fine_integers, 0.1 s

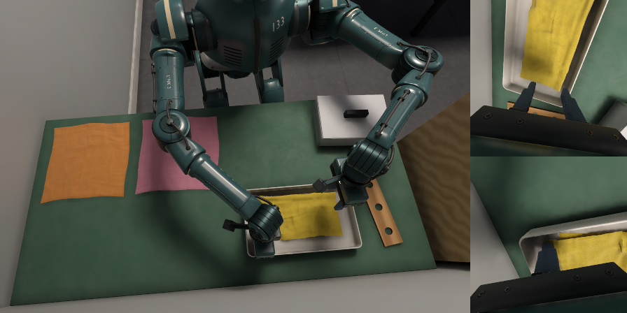R 643 -92 19, 18 -2 -98, -98 12 -18, 0. L 570 131 101, 18 -2 -98, -98 10 -18, 50. Base. Camera 653 -156 798, -34 6 -94, 20 98 -1
64333,-9204,1895,-19959,22608,-2036,0,56974,13067,10089,-20179,22392,-2012,5021,0,0,0

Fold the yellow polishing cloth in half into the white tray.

63941,-9146,1595,-19979,22628,-2009,0,56990,13036,10069,-20172,22387,-2024,5021,-3,21,3
